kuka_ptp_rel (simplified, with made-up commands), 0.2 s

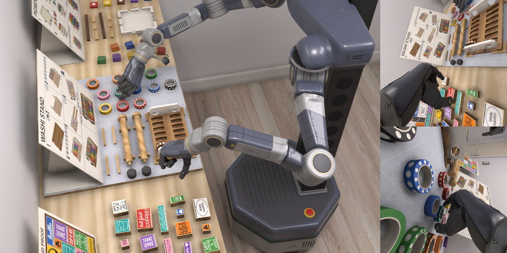R joints 38 56 -78 66 83 -34 -96, 671 -119 33, 73 -1 -68, 2 100 0, 33, tips 15 13 124, 15 80 125, 6 43 74, -10 40 66, -22 39 60. L joints 77 72 -74 97 75 -66 -33, 521 369 161, 22 26 -94, -75 66 0, 34, tips 15 -13 124, 15 -80 126, 6 -44 74, -10 -40 66, -21 -39 60. Torso joints 544. Base. Camera 567 1299 1476, -7 -64 -77, -99 13 -2

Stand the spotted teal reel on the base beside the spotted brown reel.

R: PTP_REL {A1 -0.14, A2 -0.48, A3 0.14, A4 -0.52, A5 0.25, A6 0.20, A7 -0.88}
R: GRIP(28.1)
R: SET_thumb({thumb_x 0.1, thumb_y 2.3, thumb_z 0.0})
R: SET_index({index_x 0.2, index_y -4.7, index_z 0.0})
L: GRIP(33.7)
